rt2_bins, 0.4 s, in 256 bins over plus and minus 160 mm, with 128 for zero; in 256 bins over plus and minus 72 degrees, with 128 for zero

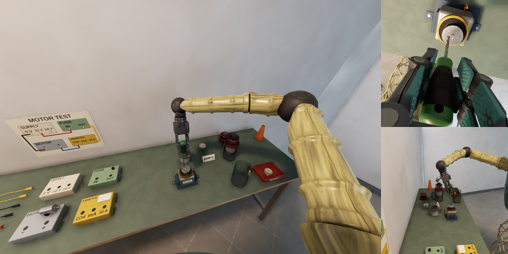R 673 5 1127, -31 -4 -95, 16 -99 -1, 31. Base. Camera 139 -5 1619, 83 -5 -55, -6 -100 0

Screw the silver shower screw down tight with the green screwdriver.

0 125 121 124 128 127 128 255 128 128 128
